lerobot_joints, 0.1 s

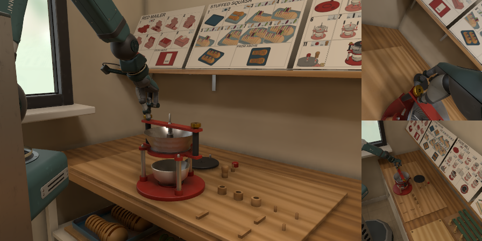R joints 29 6 127 10 0, 480 -219 223, 0 0 -100, 87 -49 0, 3, tips 2 33 125, 28 59 126, 7 44 69. Torso joints 650. Base. Camera -472 -365 382, 98 4 -18, 4 -100 0
{"j1.pos": 29.3, "j2.pos": 6.4, "j3.pos": 126.8, "j4.pos": 9.6, "j5.pos": 0.0, "grip.pos": 4, "thumb_x.pos": 1.8, "thumb_y.pos": 33.3, "thumb_z.pos": 124.6, "index_x.pos": 28.0, "index_y.pos": 59.3, "index_z.pos": 126.0, "middle_x.pos": 6.7, "middle_y.pos": 44.4, "middle_z.pos": 69.0, "t1.pos": 649.9, "forward.pos": 0.0, "left.pos": 0.0, "turn_left.pos": 0.0}

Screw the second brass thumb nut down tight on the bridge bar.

{"j1.pos": 29.4, "j2.pos": 6.3, "j3.pos": 126.8, "j4.pos": 9.7, "j5.pos": 0.0, "grip.pos": 0, "thumb_x.pos": 11.8, "thumb_y.pos": 37.3, "thumb_z.pos": 123.6, "index_x.pos": 22.0, "index_y.pos": 54.2, "index_z.pos": 124.0, "middle_x.pos": 6.7, "middle_y.pos": 44.4, "middle_z.pos": 68.6, "t1.pos": 650.0, "forward.pos": 0.0, "left.pos": 0.0, "turn_left.pos": 0.0}
